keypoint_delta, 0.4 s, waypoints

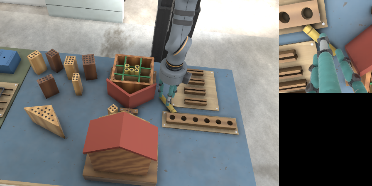R 170 809 556, 3 100 -5, -87 0 -49, 46. Base. Camera 1666, 5 81 58, 100 -6 0

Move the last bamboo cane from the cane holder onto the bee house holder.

R498532498499499501501499498 B500500500
